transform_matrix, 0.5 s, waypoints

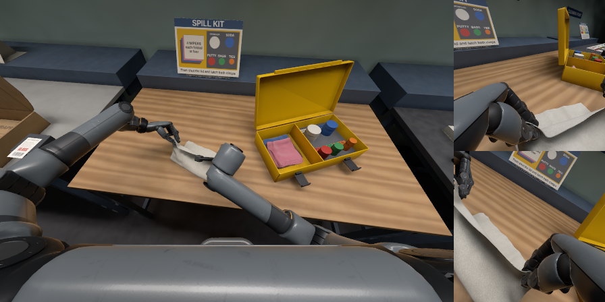R 442 21 106, -5 14 -99, 98 -16 -7, 0, tips 17 43 124, 24 55 126, 6 53 126, -14 43 56. L 560 235 110, -37 -54 -75, -84 54 3, 0, tips 16 -37 125, 24 -51 125, 6 -50 126, -14 -43 56. Base. Head 0 55. Camera 122 0 656, 57 0 -82, 0 -100 0
right matrix: 0.171 0.984 -0.046 0.442 0.976 -0.163 0.144 0.021 0.135 -0.070 -0.988 0.106; gripper: 0.000; thumb: 0.017 0.043 0.124; index: 0.024 0.055 0.126; middle: 0.006 0.053 0.126; ring: -0.014 0.043 0.056
left matrix: -0.393 -0.840 -0.373 0.560 -0.645 0.541 -0.539 0.235 0.655 0.029 -0.755 0.110; gripper: 0.000; thumb: 0.016 -0.037 0.125; index: 0.024 -0.051 0.125; middle: 0.006 -0.050 0.126; ring: -0.014 -0.043 0.056
base: 0.000 0.000 0.000
head: 0.001 0.961

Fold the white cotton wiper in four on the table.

right matrix: 0.223 0.962 -0.157 0.477 0.966 -0.197 0.168 0.001 0.131 -0.189 -0.973 0.066; thumb: 0.019 0.062 0.117; index: 0.023 0.043 0.121; middle: 0.006 0.042 0.120; ring: -0.013 0.043 0.056
left matrix: -0.297 -0.847 -0.440 0.591 -0.713 0.503 -0.488 0.219 0.636 0.169 -0.753 0.071; thumb: 0.019 -0.061 0.117; index: 0.023 -0.040 0.121; middle: 0.006 -0.039 0.120; ring: -0.013 -0.042 0.057
base: 0.000 0.000 0.001
